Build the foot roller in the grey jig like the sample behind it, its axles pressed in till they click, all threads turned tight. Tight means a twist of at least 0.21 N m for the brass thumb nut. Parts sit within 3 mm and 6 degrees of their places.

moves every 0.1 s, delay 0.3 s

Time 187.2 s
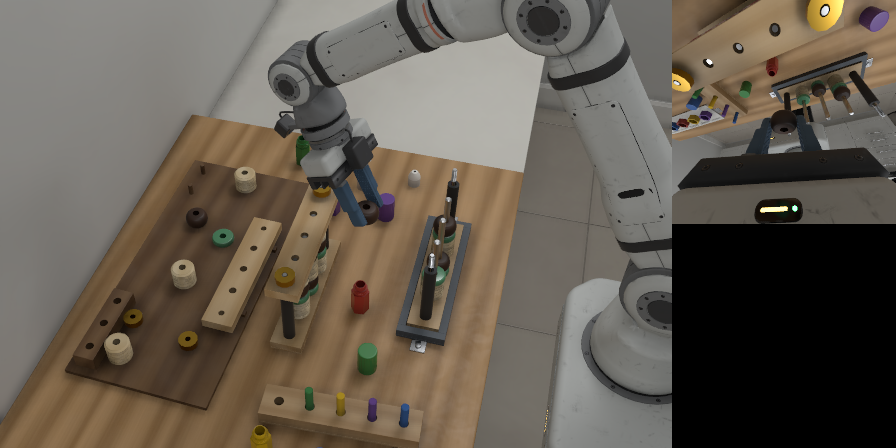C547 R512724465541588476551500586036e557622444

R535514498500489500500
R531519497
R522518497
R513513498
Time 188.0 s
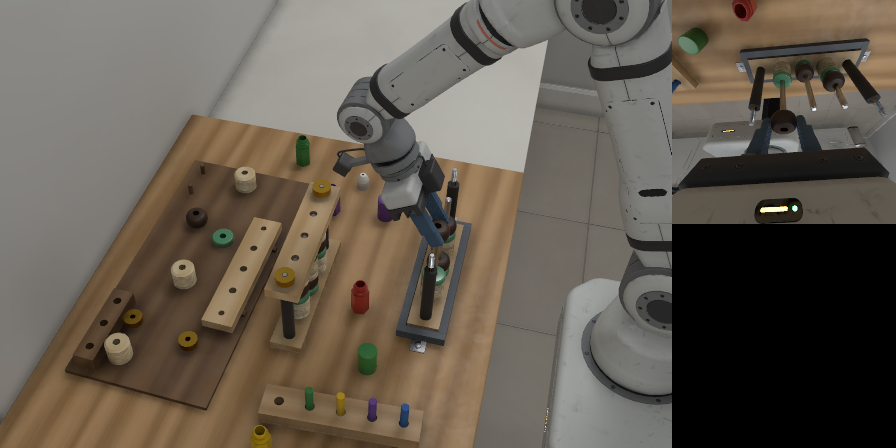C547 R537732463546588488525500597036e569616439

hold
R500503500
R500507500
R500511500
R500515500
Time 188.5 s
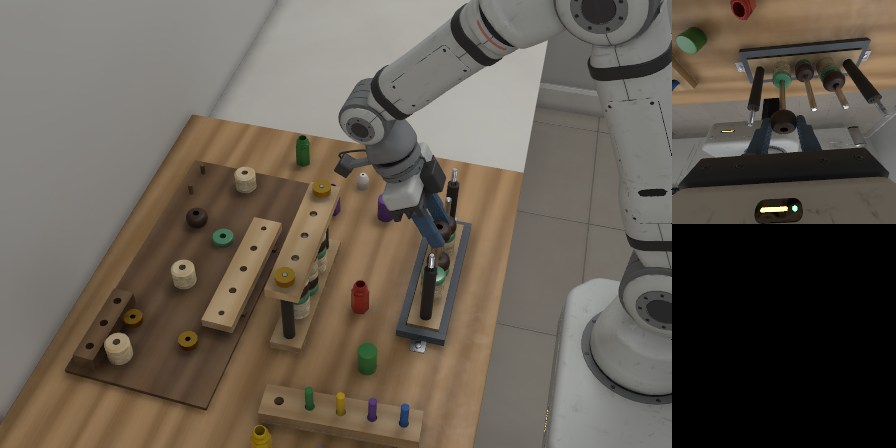C547 R537732463546588488525500597036e569616439

R500523499
R500530500
R500531500
R500528500
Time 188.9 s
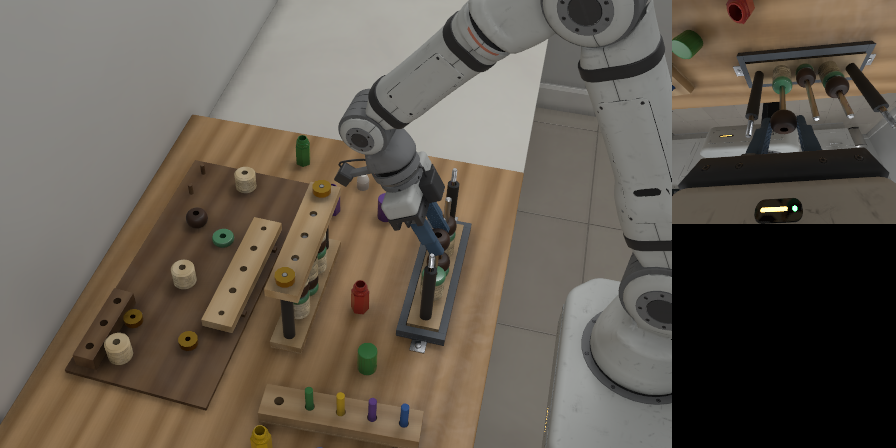C547 R537738463546588488525500597036e566617441

R500520500
R500513500500500500510
R500506500500500500505
hold
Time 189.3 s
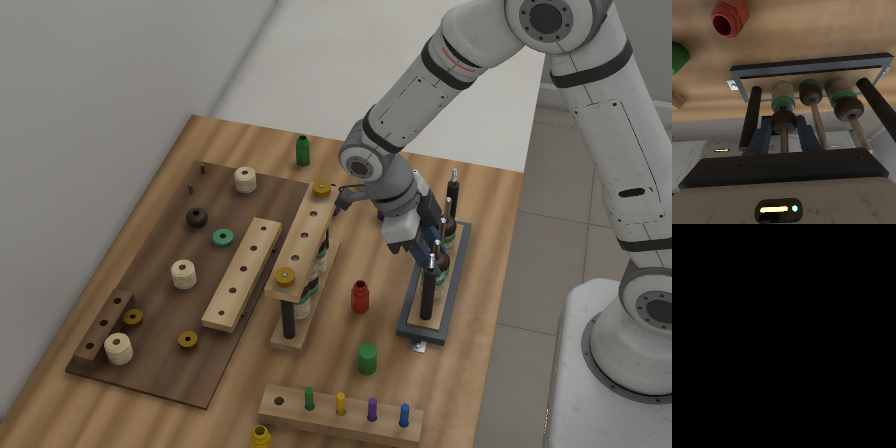C547 R537750463546588487525500597036e558622445

hold
hold
hold
hold
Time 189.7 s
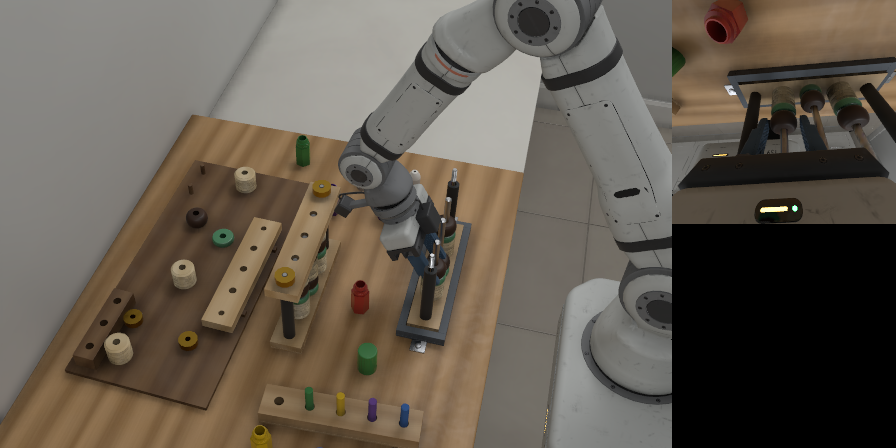C547 R537753463546588488525500597041e556624446

hold
R500494500
R500486500
R499474500
R497463501
R491454503
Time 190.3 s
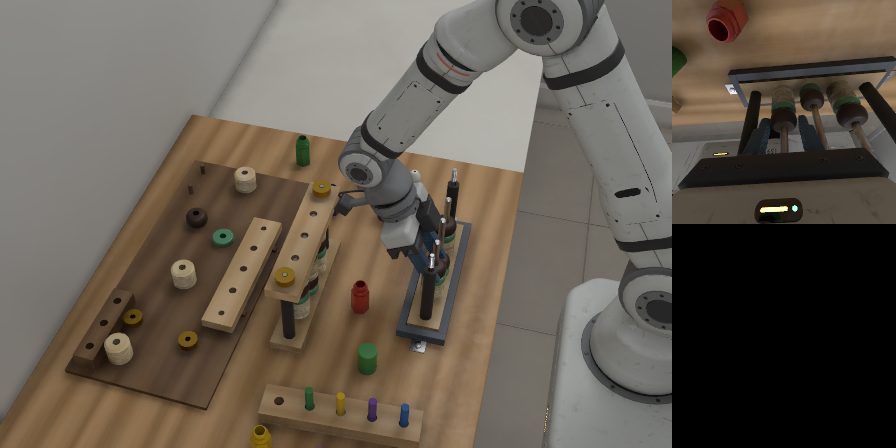C547 R536751463546588488525500597041e556623446

R484451505
R474457511501501500500
R465467518501502502504
R458483527502505504500
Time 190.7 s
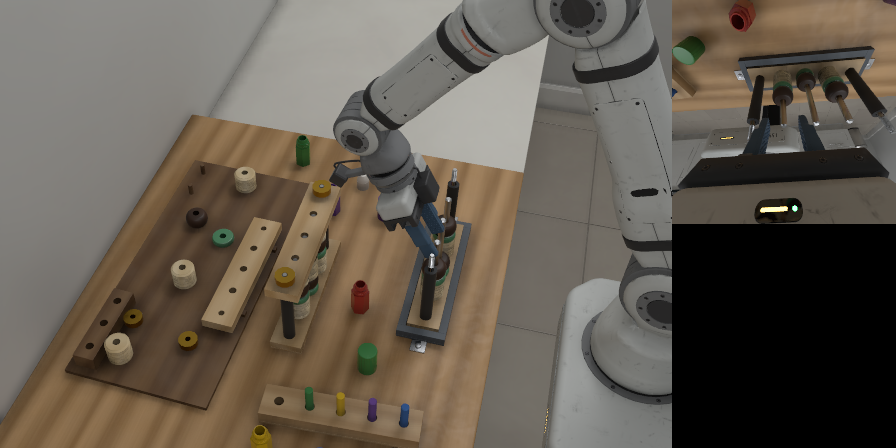C547 R534735464546588488525500597041e565618441

R456497533503507507500
R456506537504508508500
R456507538505508509500
R457508539505508509500
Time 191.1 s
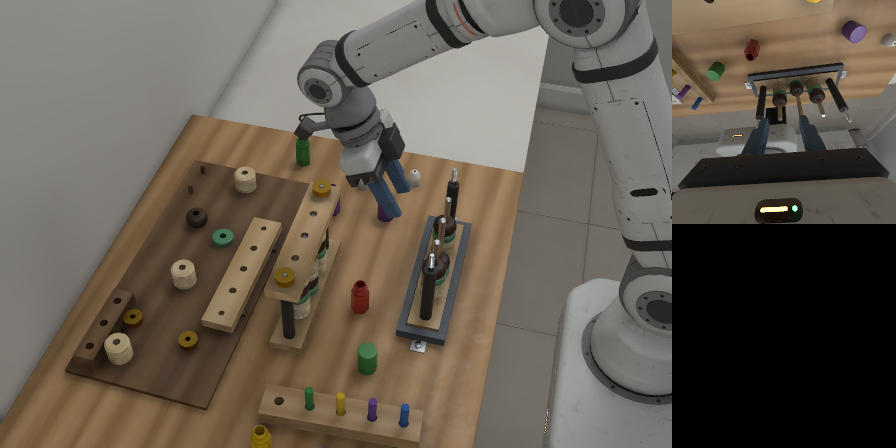C547 R519723472542590488530499595045e564618442

R456508539505508509500
R456508539505508508500
R456508538505508508500
R456508538505508509500
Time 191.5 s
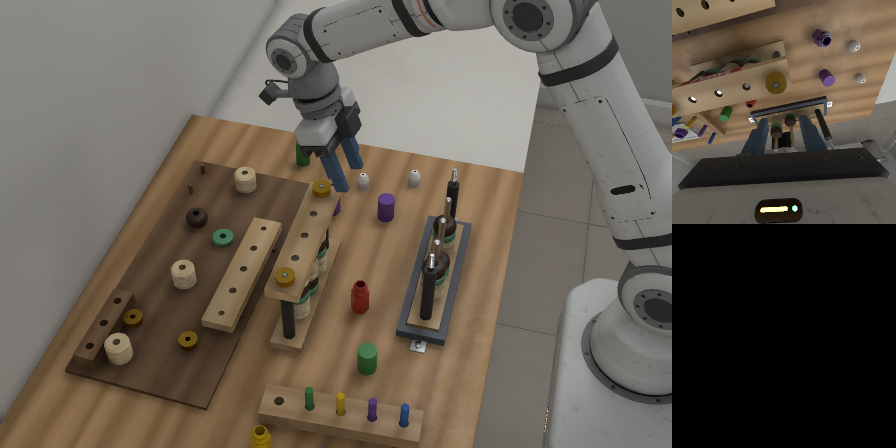C547 R501726488529595489541498591045e556625450

R456507539505508509500
R456507540505509509500
R457509539505508509500
R459515537505508510500
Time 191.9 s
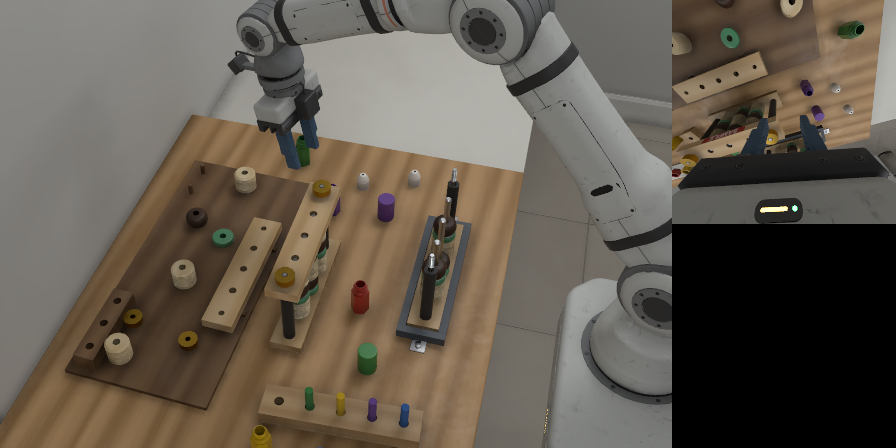C547 R483729504517598493552497586045e546636459

R463522533505508509500
R470533526503506506500
R478542519
R487546512
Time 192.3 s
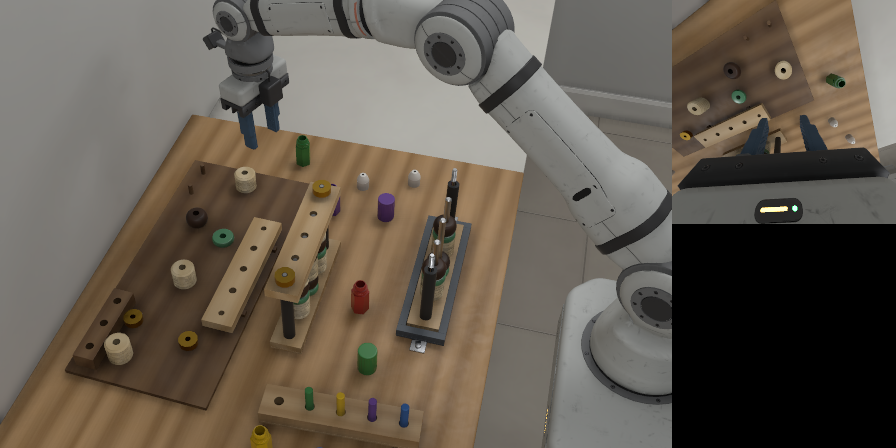C547 R466733520504600498562499579045e538649467

R493543507
R496531503
R498519502
R499508501
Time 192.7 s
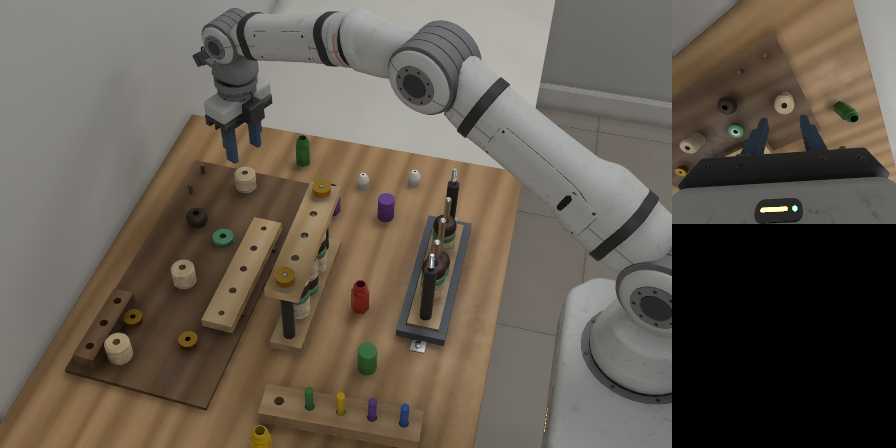C547 R457750527501600499565500576045e531666474

hold
R500500500
hold
hold
